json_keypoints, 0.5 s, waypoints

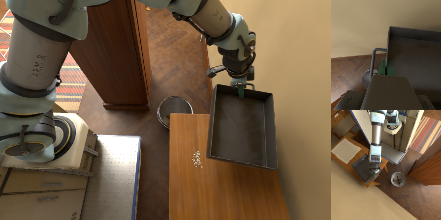R 353 -762 883, -4 -46 -89, -98 17 -5, 3. Camera 38 -471 1379, 43 -1 -90, 2 -100 2
{"arm": {"points": [357.1, -706.5, 989.9, 364.1, -763.7, 884.0, 341.6, -759.7, 882.8]}}

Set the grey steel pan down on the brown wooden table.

{"arm": {"points": [290.2, -743.3, 910.1, 293.3, -799.7, 803.7, 273.6, -796.1, 803.1]}}
